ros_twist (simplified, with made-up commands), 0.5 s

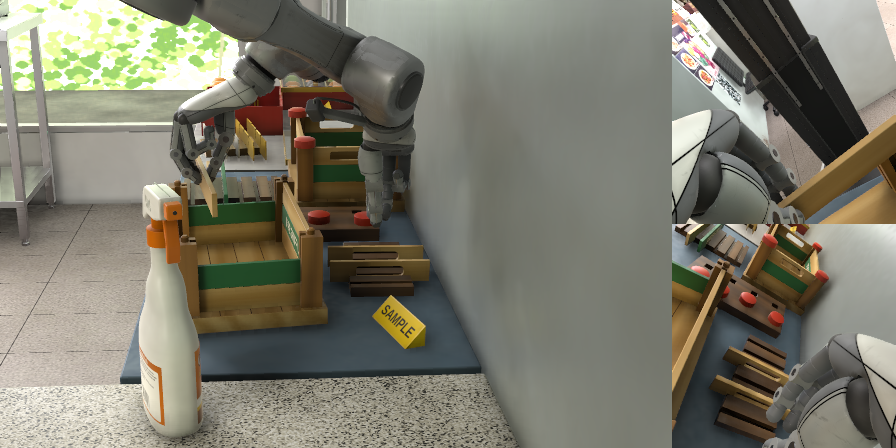R 607 -290 947, 0 0 -100, 42 91 0, 13, tips 16 36 134, 25 65 135, 6 65 135, -11 44 71. L 389 -134 976, -7 1 -100, 99 -8 -7, 2, tips 17 -40 134, 25 -59 135, 6 -58 135, -11 -46 60. Base. Camera 229 -1401 1336, 26 91 -33, 96 -27 1

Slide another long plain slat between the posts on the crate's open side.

right_twist: {linear: {x: 0.000, y: 0.000, z: 0.000}, angular: {x: 0.00, y: 0.00, z: 0.00}}
right_gripper: {position: 0.013}
right_thumb: {thumb_x: 0.000, thumb_y: 0.000, thumb_z: 0.000}
right_index: {index_x: 0.000, index_y: 0.000, index_z: 0.000}
right_middle: {middle_x: 0.000, middle_y: 0.000, middle_z: 0.000}
right_ring: {ring_x: 0.000, ring_y: 0.000, ring_z: 0.000}
left_twist: {linear: {x: -0.003, y: -0.034, z: -0.017}, angular: {x: 0.01, y: -0.01, z: 0.01}}
left_gripper: {position: 0.000}
left_thumb: {thumb_x: -0.002, thumb_y: 0.000, thumb_z: 0.000}
left_index: {index_x: 0.000, index_y: 0.000, index_z: 0.000}
left_middle: {middle_x: 0.000, middle_y: 0.000, middle_z: 0.000}
left_ring: {ring_x: 0.000, ring_y: 0.000, ring_z: 0.000}
cmd_vel: {linear: {x: 0.000, y: 0.000}, angular: {z: 0.000}}
